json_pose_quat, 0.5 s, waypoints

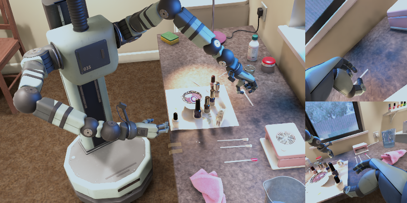R 532 66 102, -43 79 -43, 88 48 -1, 47, tips 12 9 105, 20 69 106, 5 69 105, -8 34 56. L 564 486 57, 10 -7 -99, -42 -91 2, 10, tips 14 -23 90, 15 -55 92, 5 -37 63, -9 -34 56. Camera 1313 -381 955, -67 37 -64, 53 84 -8
{"right": {"position": [0.532, 0.066, 0.102], "rotation": [0.461, -0.434, -0.725, -0.271], "gripper": 0.047, "thumb": [0.012, 0.009, 0.105], "index": [0.020, 0.069, 0.106], "middle": [0.005, 0.069, 0.105], "ring": [-0.008, 0.034, 0.056]}, "left": {"position": [0.564, 0.486, 0.057], "rotation": [0.025, 0.975, -0.213, 0.057], "gripper": 0.010, "thumb": [0.014, -0.023, 0.090], "index": [0.015, -0.055, 0.092], "middle": [0.005, -0.037, 0.063], "ring": [-0.009, -0.034, 0.056]}}

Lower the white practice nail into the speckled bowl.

{"right": {"position": [0.531, 0.066, 0.102]}, "left": {"position": [0.571, 0.510, 0.046], "rotation": [0.007, 0.982, -0.185, 0.035], "gripper": 0.009, "thumb": [0.014, -0.024, 0.091], "index": [0.014, -0.055, 0.091], "middle": [0.005, -0.037, 0.062], "ring": [-0.009, -0.034, 0.055]}}
